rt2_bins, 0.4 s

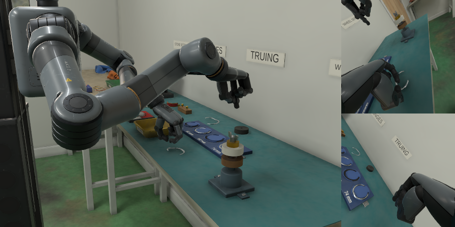R 568 -248 197, 34 -1 -94, 81 51 29, 0, tips 23 44 81, 24 48 124, 6 44 75, -13 40 67. L 408 -66 27, 0 0 -100, -76 65 0, 0, tips 18 -34 105, 25 -56 106, 6 -44 71, -13 -40 63. Camera 154 -1088 433, 24 93 -27, 97 -25 -1

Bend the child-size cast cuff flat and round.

0 128 128 128 128 128 128 255 128 128 128 128 128 128 128 128 128 128 128 128 128 128 148 128 128 128 237 128 128 128 128 128 128 128 128 128 128 128 128
